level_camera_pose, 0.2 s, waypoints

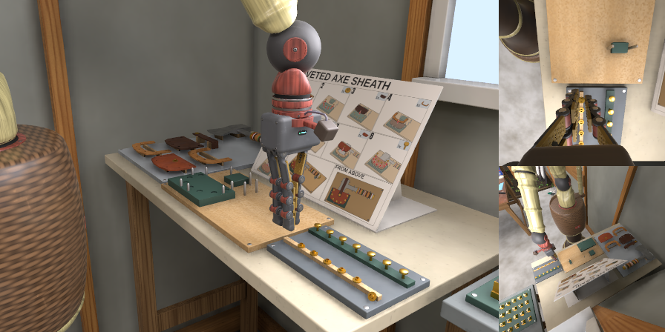R 69 319 694, 1 100 0, 80 0 60, 10. Base. Camera 371, 0 32 95, 100 0 0
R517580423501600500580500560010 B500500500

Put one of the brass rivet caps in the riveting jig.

R513574429500600500571500571007
